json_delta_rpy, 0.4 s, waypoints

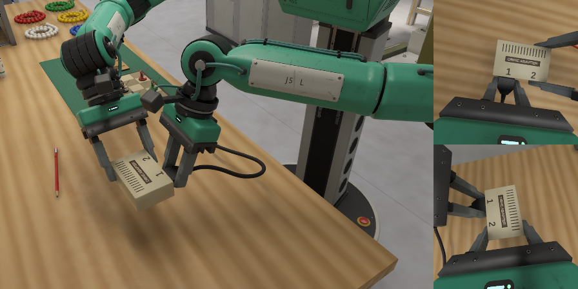R 713 -45 110, 14 56 -82, 97 -26 -1, 70. L 680 30 113, 34 -10 -94, -29 -96 0, 35. Camera 1019 412 559, -61 -51 -60, -64 77 0

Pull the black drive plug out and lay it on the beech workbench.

{"right": {"position": {"x": 4.3, "y": -3.0, "z": 0.6}, "rotation": {"roll": -0.1, "pitch": -0.4, "yaw": -1.4}, "grip": 0.54}, "left": {"position": {"x": -23.6, "y": 6.5, "z": -0.7}, "rotation": {"roll": 0.1, "pitch": 0.5, "yaw": -0.2}, "grip": 0.23}}
